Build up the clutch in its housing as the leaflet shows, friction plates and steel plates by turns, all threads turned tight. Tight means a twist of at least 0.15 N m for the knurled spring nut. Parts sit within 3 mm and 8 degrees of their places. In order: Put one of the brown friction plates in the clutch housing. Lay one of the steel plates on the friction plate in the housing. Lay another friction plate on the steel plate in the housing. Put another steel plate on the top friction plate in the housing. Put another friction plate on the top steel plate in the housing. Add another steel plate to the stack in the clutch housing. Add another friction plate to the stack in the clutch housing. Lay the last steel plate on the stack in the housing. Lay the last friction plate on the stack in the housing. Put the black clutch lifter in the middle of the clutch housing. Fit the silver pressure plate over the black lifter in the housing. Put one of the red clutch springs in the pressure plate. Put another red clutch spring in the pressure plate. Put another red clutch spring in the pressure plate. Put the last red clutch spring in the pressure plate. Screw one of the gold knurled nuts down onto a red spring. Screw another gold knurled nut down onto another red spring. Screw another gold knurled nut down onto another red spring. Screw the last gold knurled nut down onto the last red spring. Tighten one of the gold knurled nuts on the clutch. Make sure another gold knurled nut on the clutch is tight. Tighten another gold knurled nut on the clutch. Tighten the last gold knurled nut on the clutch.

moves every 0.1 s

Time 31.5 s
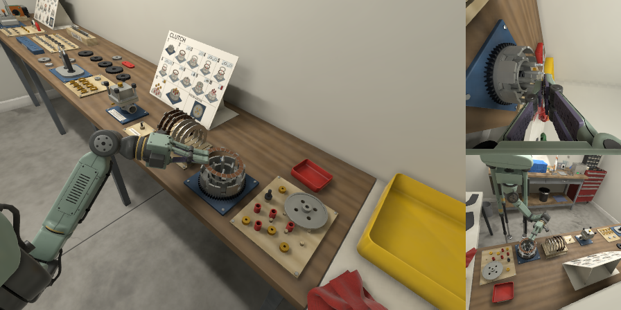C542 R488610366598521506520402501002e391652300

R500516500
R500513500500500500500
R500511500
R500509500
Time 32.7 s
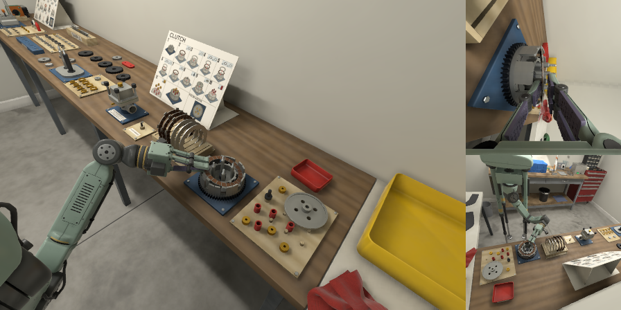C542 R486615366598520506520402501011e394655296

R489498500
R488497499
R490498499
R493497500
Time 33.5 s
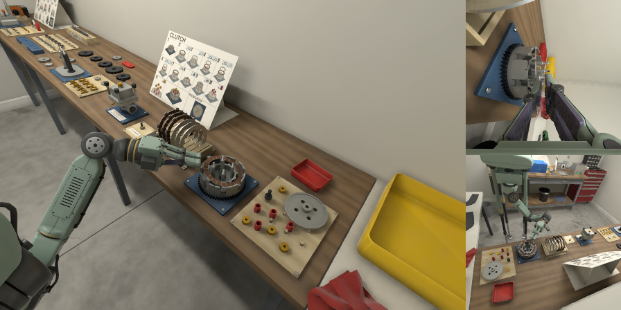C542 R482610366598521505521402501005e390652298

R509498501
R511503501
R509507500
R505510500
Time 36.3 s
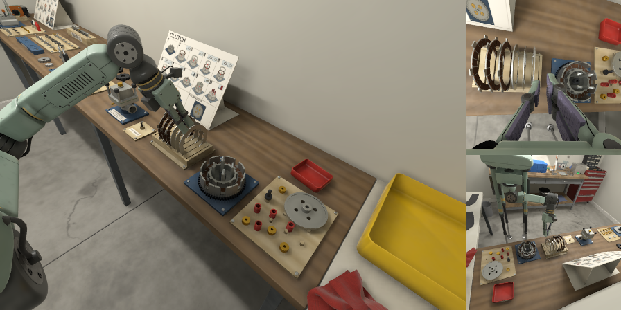C542 R472594388536591522575486436011e377585343

R496506516511505517500
R498504509506503510500
R499501503503501503500
hold
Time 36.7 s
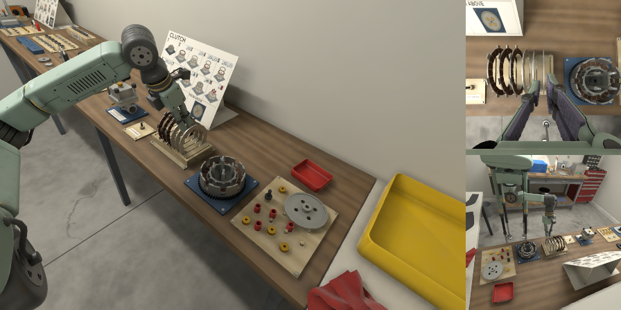C542 R471595391526592528574500432011e379579345

hold
hold
hold
R501501500
hold
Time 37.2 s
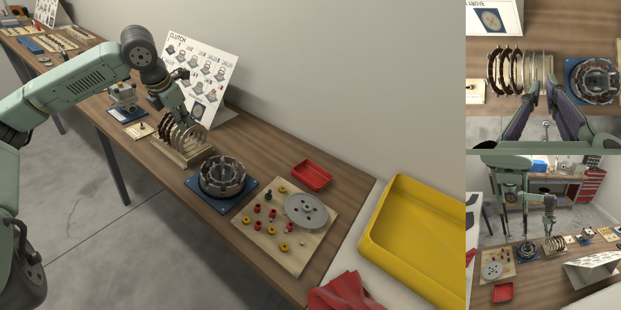C542 R471596391526592528574500433011e379579345

R501501500
hold
hold
R501504501
R502509502
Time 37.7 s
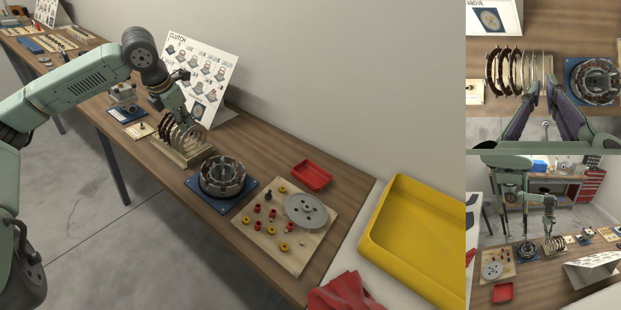C542 R471597392526592528574500433011e379579345

R504513504
R504515505501500500500
R504515504
R503512504
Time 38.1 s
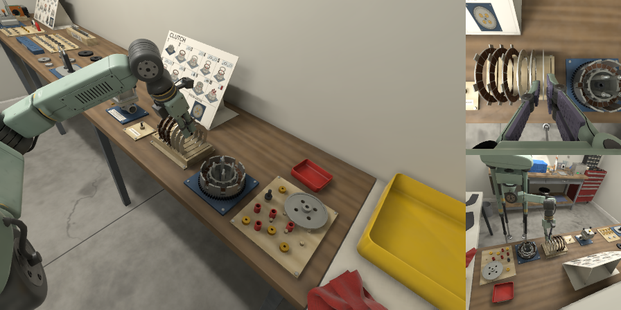C542 R473603393526592529574500433011e380582345

R502507502
R501504501500500500488
hold
R500500501499500500500
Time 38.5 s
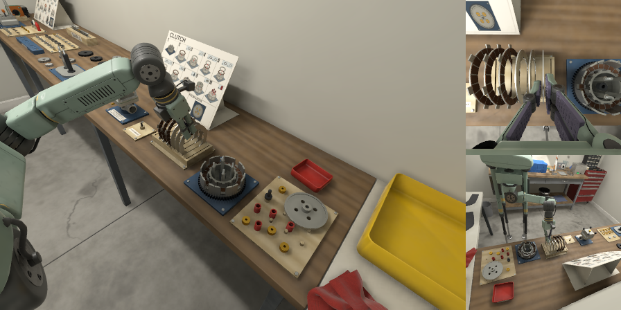C542 R473604394526592529574500432003e380583345

hold
hold
hold
hold
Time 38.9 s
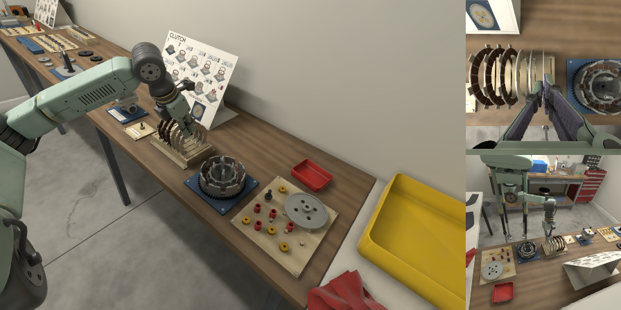C542 R473604394526592528574500432002e380583346

hold
hold
hold
R499499499
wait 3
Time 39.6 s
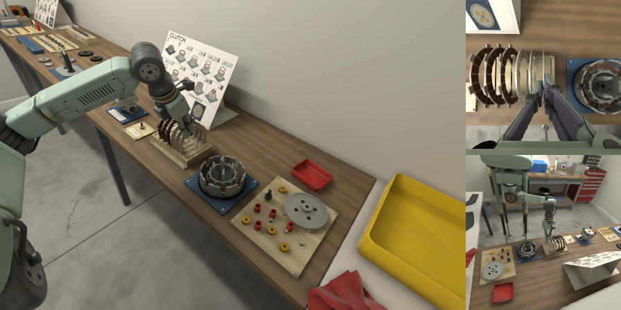C542 R473604394526592528574500432002e380583345

R500484500
R501467499499499499500
R505459491494496491500
R510461481488493482500
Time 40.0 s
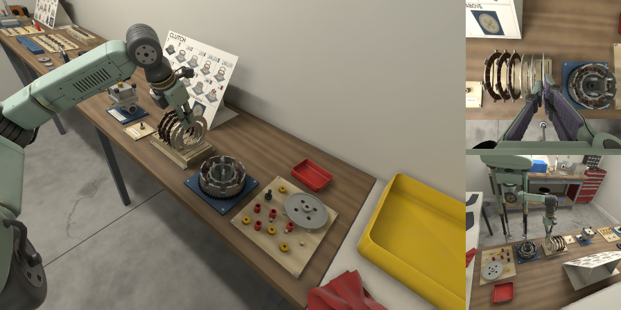C542 R474593392530592526575494435002e381578347

R513470474483491475500
R514481470480490470500
R515492470478489468500
R515500471478489468500e495566479
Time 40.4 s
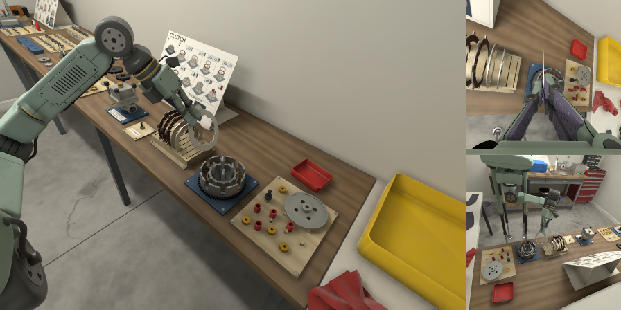C542 R480584381562578509572448454002e378592343

R515511473478488468500
R515520475478488468500
R514531478479489469500
R512537481482491473500e513578437
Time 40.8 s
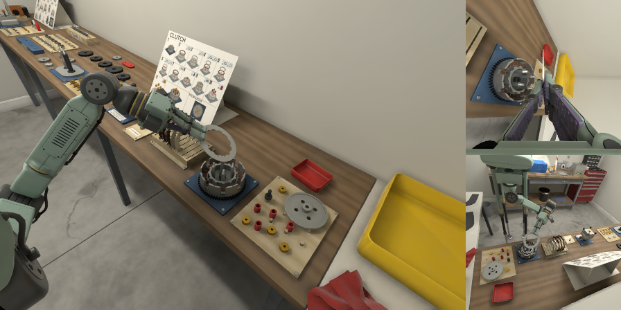C542 R486592370590543503543411487002e380627326

R509535487487494481500e512555445
R505527493493496490500
R503516497497499497500
R501506499499500499500
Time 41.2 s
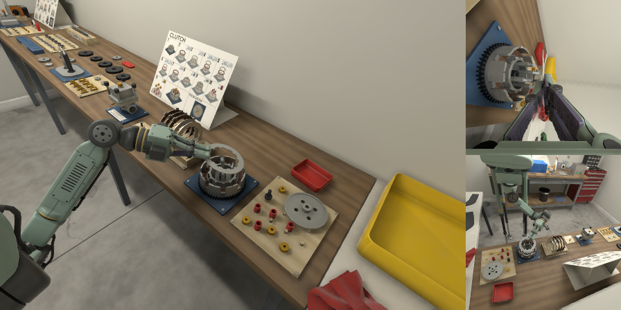C542 R489603366597526505526403501002e385644308

hold
hold
R500505500
R501510500
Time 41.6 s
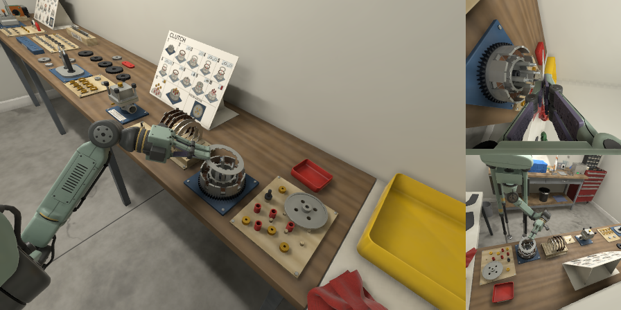C542 R489604366597526505526403501002e385645308

R501515500
R500518500
R499518500
R500516500
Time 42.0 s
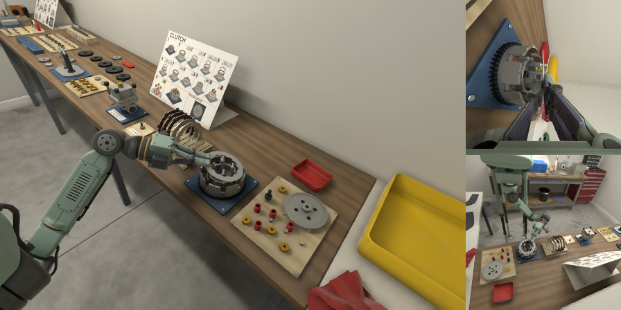C542 R489611366597525505525403501002e388649303

R500512500
R500508500
R500505500
R500504500500500501510
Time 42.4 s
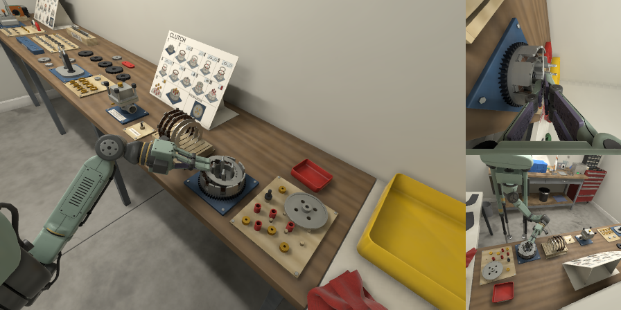C542 R489615366597526505526403501002e390651300

hold
R500501500500500500505
hold
R499500500
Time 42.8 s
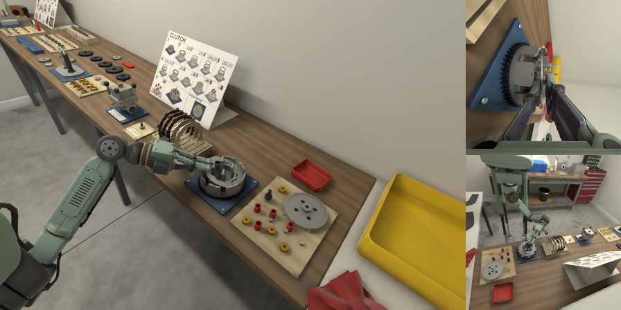C542 R489616366596526505526403501007e390651300

R496498500
R493498499
R490498499
R488497499
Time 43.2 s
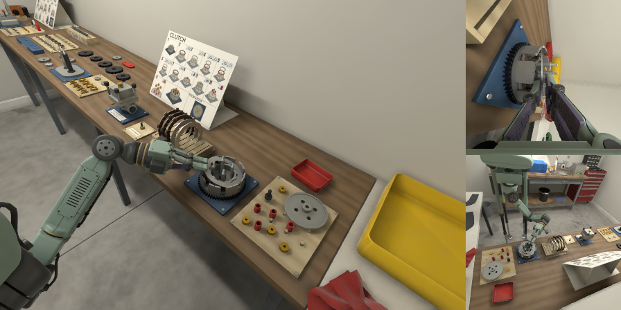C542 R486615366596526505526403501007e389651299

R490497500
R493497500
R496494500500500499500
R498489500500500498500
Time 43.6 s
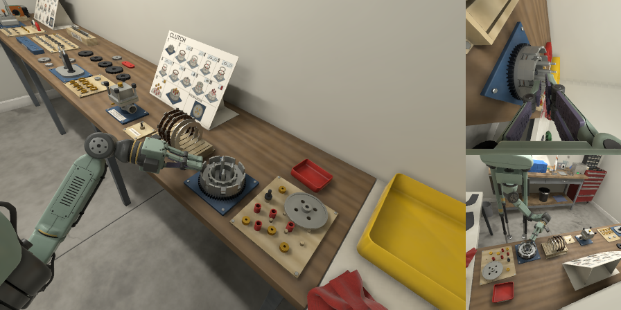C542 R483614366597526505526403501007e388650299

R499485500500500497500
R499482499500500497500
R499485500501500497500
R499490500
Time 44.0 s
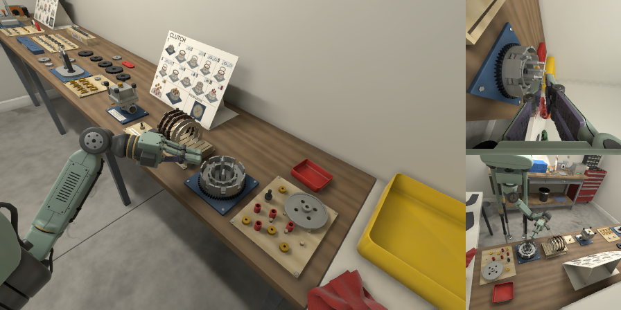C542 R482607366597522505522402501007e387649301

R500495500
R500498500
hold
hold
hold
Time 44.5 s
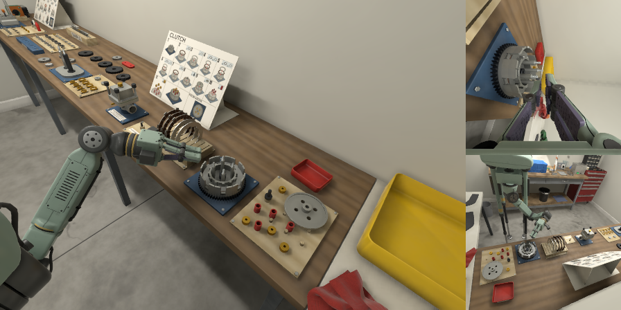C542 R482606366598521505521402501007e386648301

R491492509505503508504
R482484518510506516500
R474475526515508523500e467437555
R470472531518509527500e473427555
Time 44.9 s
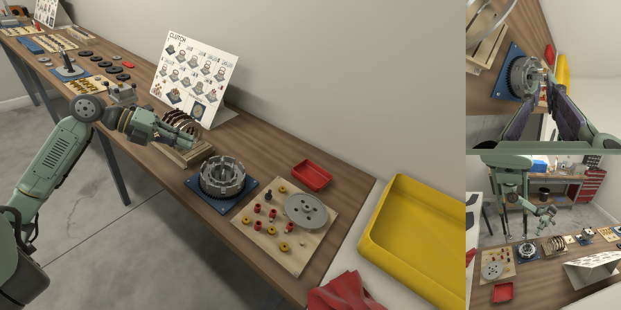C542 R474598374590545502544412482011e376632316

R469473536521510530500
R469480538521510531500
R471490542521510532500
R472498545521511532500
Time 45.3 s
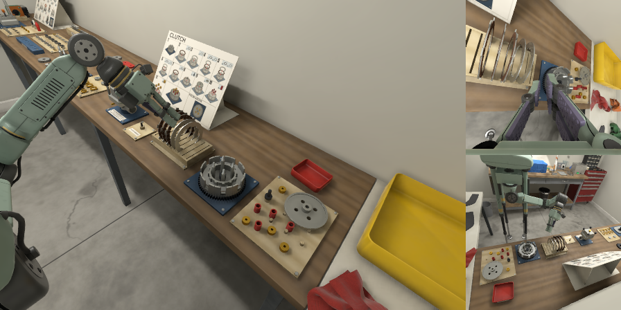C542 R461591391562578509571449451011e370600334

R473505546521510532500
R474507545521510530500
R479506536517508524500
R484506526512505518500
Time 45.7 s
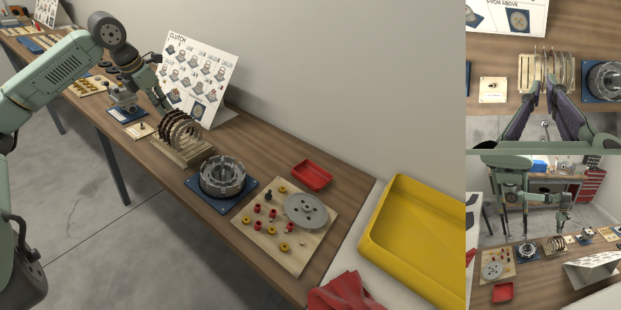C542 R452593407531592525574493433011e373581340

R491505513506502510500
R497502505
R500501501
hold
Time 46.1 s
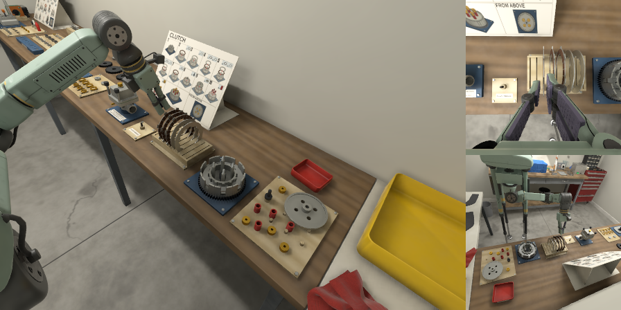C542 R450594410526593528574500432011e374579341

hold
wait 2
R500501500
hold
hold
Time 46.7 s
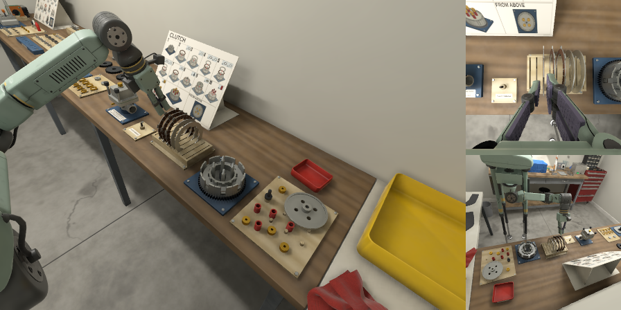C542 R450594410526593528574500433011e373579341

hold
R502505501501500500500
R503510502502500499500
R504514504
R504516505
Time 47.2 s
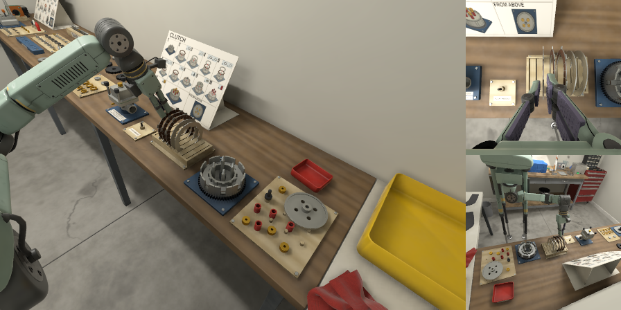C542 R451597411527592529574500433011e373581341

R504515505
R503512504
R502507502
R501504501500500500489
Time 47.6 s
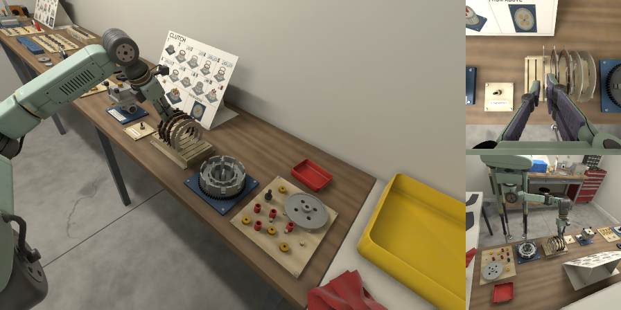C542 R453602412527592529574500433011e374584341

hold
R500500500499500501500
hold
hold
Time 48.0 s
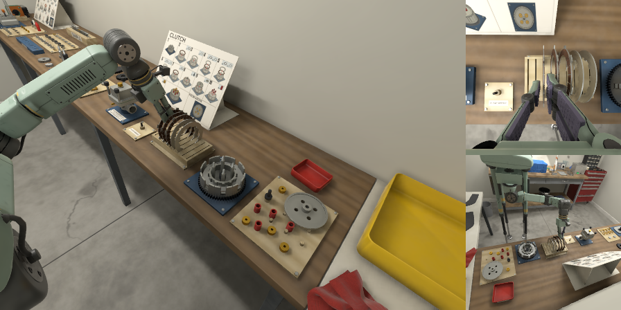C542 R453603412526592528574500433011e374584341

hold
hold
hold
hold
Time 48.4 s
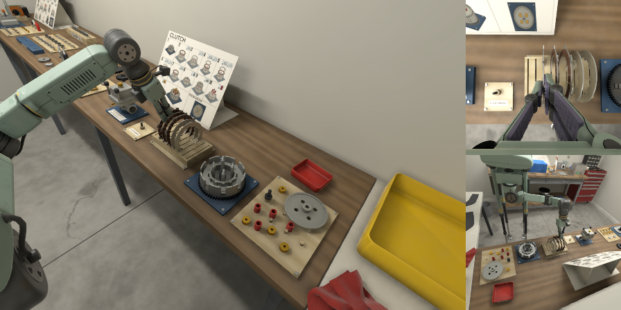C542 R453603412526592528574500433002e374584341

hold
hold
hold
hold
R499485499
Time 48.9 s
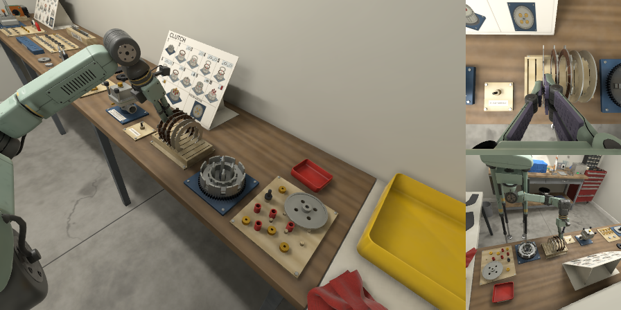C542 R453603412526592528574500433002e374584341

R497470497501500499500
R492456491504500497500
R486451484506500495500
R481446480507500493500e481489484
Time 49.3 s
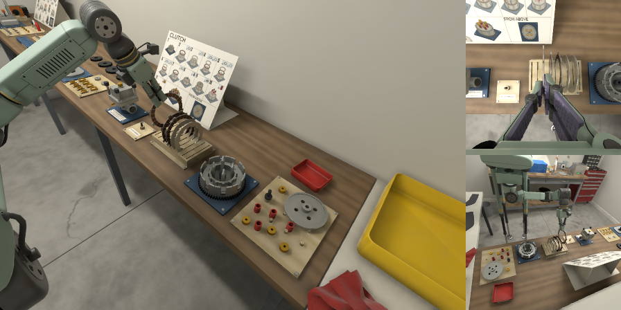C542 R447581406532588535574500433002e369576337

R482448477506500492500e483495485
R494458472501498488500e487499488
R510471467494496483500e493508493
R527489463485495477500e501520500
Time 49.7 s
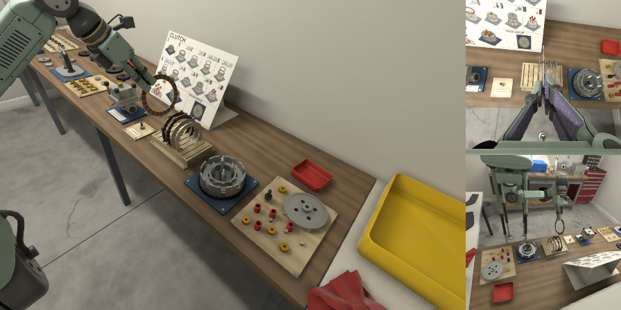C542 R448568395546582535575485436002e366577334

R539505462479495474500e506534503
R545516463476494472500e506545500
R544521466476494472500e508555496
R542527470476494472500e511566490
